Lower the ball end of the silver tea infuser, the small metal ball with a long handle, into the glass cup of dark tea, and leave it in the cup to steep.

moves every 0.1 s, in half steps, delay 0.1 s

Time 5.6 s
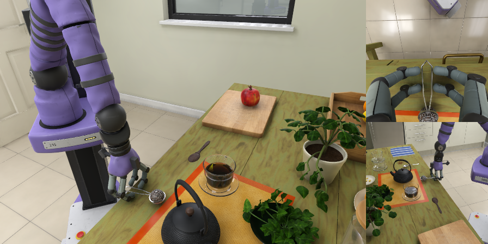C531 R456640387508600495551500586020t518482630i518518630m482518630r482482630e428500412

Rt500503500i500496500m500495500r500505500
Rt500503500i500495500m500501500r500499500
Rt500499499i500499499m500498499r500502499
Rt500502498i500495497m500494497r500506497
hold
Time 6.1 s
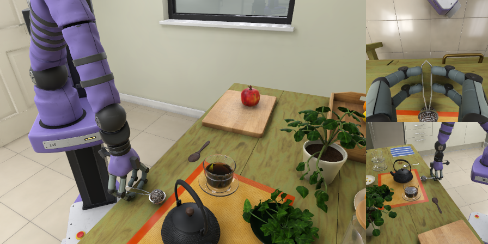C531 R456640387508600495551500586016t518483631i518516631m482517631r482483631e428500413

Rr500506497
Rt500504498i500494497m500494497r500507497
Rm500493497r500508497
Rt500505498i500493496m500492496r500508496
Ri500492496m500491496r500509496
R500494500t500506497i500491495r500510495
R500484500
R502464501503500502500
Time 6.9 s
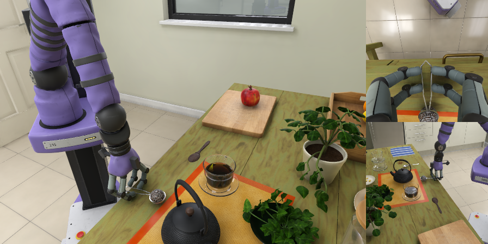C531 R456639387508600495551500586016t518483630i518515630m482515630r482484630e428500413

R506446502504500505500
R516426505507500510500e493466555
R527410508509502517500e498470559
R546406512511502521500e506482548
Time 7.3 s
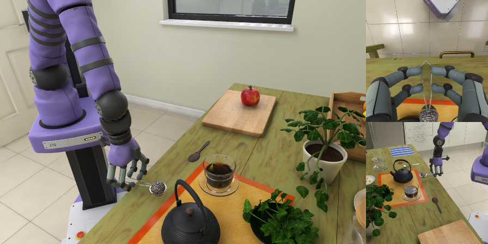C531 R457628387504600498551500586016t518483630i518515630m482515630r482485630e425494420

R561412516513500523500e521498531
R575426520515500524500
R584440522515500524500
R591456522515500524500
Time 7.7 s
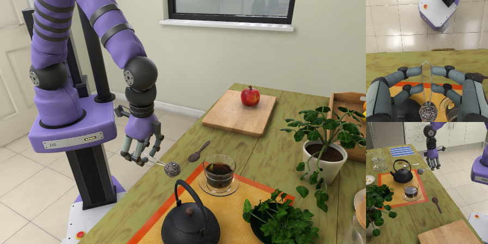C531 R472607392485599508552501586016t518483630i518515630m482515630r482485630e432495428

R594466522515502524500
R593476520515502524500
R590484521516500522500
R578492517514500521500
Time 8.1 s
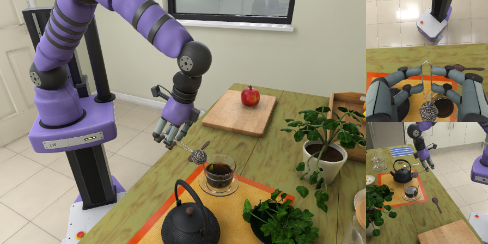C531 R489600396470594517552501585016t518483630i518515630m482515630r482485630e444505425

R561496512513500520500
R538502506510500513500
R520506503507502508500
R507506500
